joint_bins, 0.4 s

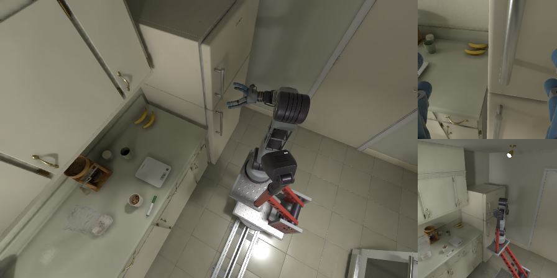R joints 75 0 140 84 77 -51, 487 -255 1356, 95 18 -24, 20 -98 3, 126, tips 18 -74 147, 18 74 147, -18 74 147, -18 -74 147. Torso joints 574. Base. Camera 215 462 2251, 26 -39 -88, -88 -48 -4

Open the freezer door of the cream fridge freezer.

129 126 129 130 129 133 255 128 128 128 128 128 128 128 128 128 128 128 128 128 128 128 128
